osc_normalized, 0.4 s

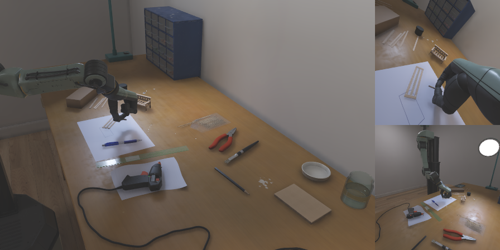R 224 604 33, 0 1 -100, -53 85 0, 0, tips 22 48 128, 25 63 131, 8 54 78, -13 51 69. Camera 1296 314 626, -77 41 -49, 46 89 2

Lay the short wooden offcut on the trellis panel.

[-0.310, -0.136, -0.125, -0.007, -0.004, 0.230, 1.00, 0.000, 0.000, 0.000, 0.000, 0.000, 0.000, 0.000, 0.000, 0.000, 0.000, 0.000, 0.000]
